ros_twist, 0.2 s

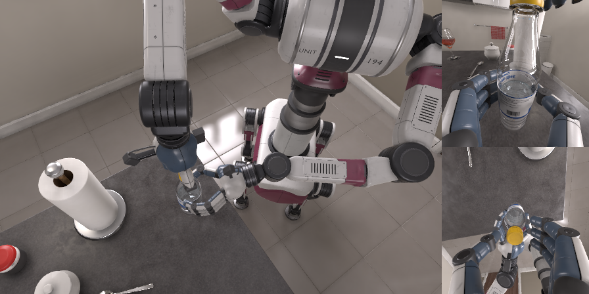R 542 -325 220, 0 0 -100, -79 -61 -1, 51, tips 0 -35 145, 23 33 147, 0 34 147, -23 34 147. L 540 -316 94, 44 -88 -17, -89 -45 0, 52, tips 0 37 144, 23 -31 146, 0 -32 146, -23 -33 146. Camera 799 -197 790, -51 -8 -86, -20 98 2

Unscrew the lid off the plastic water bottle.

right_twist: {linear: {x: 0.000, y: 0.000, z: 0.000}, angular: {x: 0.00, y: 0.00, z: 0.00}}
right_gripper: {position: 0.051}
right_thumb: {thumb_x: 0.000, thumb_y: 0.000, thumb_z: 0.000}
right_index: {index_x: 0.000, index_y: 0.000, index_z: 0.000}
right_middle: {middle_x: 0.000, middle_y: 0.000, middle_z: 0.000}
right_ring: {ring_x: 0.000, ring_y: 0.000, ring_z: 0.000}
left_twist: {linear: {x: 0.000, y: 0.000, z: 0.000}, angular: {x: 0.00, y: 0.00, z: 0.00}}
left_gripper: {position: 0.037}
left_thumb: {thumb_x: 0.000, thumb_y: 0.000, thumb_z: 0.000}
left_index: {index_x: 0.000, index_y: 0.000, index_z: 0.000}
left_middle: {middle_x: 0.000, middle_y: 0.000, middle_z: 0.000}
left_ring: {ring_x: 0.000, ring_y: 0.000, ring_z: 0.000}
